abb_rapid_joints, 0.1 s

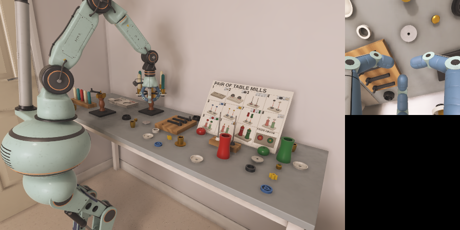R joints 15 19 112 4 41 -58, 418 -117 141, 1 0 -100, 76 65 1, 30, tips 0 -23 133, 19 11 132, -20 12 132. Torso joints 266. Base. Camera -415 -940 475, 74 58 -33, 63 -78 3
MoveAbsJ [15.3,18.7,112.1,3.6,40.6,-58.4], vmax, fine, tool0;
g_MoveTo 29.9;
Set_thumb [0.0,-23.4,132.7];
Set_index [19.4,11.2,132.4];
Set_middle [-19.9,11.7,132.3];
Set_torso [266.1];
Set_base [0.0,0.0,0.0];

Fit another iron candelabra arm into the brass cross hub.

MoveAbsJ [20.2,26.5,104.3,3.7,41.2,-41.8], vmax, fine, tool0;
g_MoveTo 30.1;
Set_thumb [0.0,-24.0,132.8];
Set_index [19.0,11.6,132.0];
Set_middle [-20.1,11.8,132.4];
Set_base [-0.1,0.1,0.0];
